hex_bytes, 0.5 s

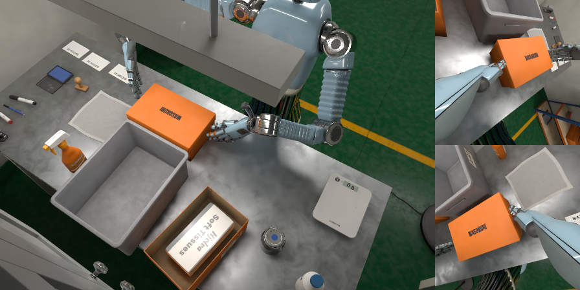R -270 994 936, 93 26 -26, -34 87 -35, 54, tips 57 141 61, 29 204 87, 4 218 91, -20 206 88, -44 175 77. L 53 1008 750, -3 20 98, 64 -75 17, 55, tips 57 -140 61, 29 -204 87, 4 -218 91, -19 -206 88, -45 -176 77. Camera 1188, 1 86 52, 100 -1 0

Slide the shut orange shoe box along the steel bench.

7729D29C58007FA80B8018008008008008008008008008008008008008008008007645CA9347F37FE8027F9800800800800800800800800800800800800800800800
